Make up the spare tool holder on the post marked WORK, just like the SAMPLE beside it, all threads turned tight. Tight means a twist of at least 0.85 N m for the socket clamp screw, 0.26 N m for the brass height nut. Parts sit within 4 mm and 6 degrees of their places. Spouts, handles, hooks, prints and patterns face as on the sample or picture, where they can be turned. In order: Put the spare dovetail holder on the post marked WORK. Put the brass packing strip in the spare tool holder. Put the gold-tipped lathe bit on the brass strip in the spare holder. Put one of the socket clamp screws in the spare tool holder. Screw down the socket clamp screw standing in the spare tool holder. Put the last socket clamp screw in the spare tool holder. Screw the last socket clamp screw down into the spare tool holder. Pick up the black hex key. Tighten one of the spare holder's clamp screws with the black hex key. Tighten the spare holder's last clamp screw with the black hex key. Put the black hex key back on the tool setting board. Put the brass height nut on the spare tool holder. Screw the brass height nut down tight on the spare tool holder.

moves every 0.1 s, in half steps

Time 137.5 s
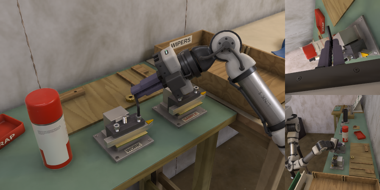C533 R490586384412547494547588508005e590614337

R519500504499506496500
R520500503499510496500
hold
R520500503497506497500
hold
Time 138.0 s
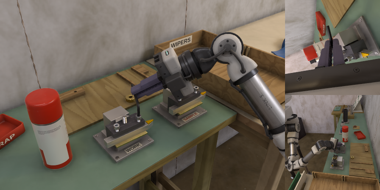C533 R490586385412547497547588506005e590615335

hold
R513500501499496496500
R506498500499490498500
R502498499499486498500
R497498499500486500500
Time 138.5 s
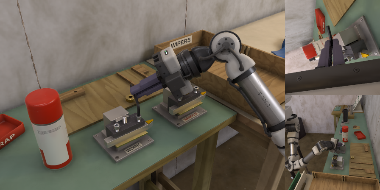C533 R489586385412547492546588509005e590615337

R499496498500490500500
hold
R502498499
R502500499500498500500
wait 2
R500490500
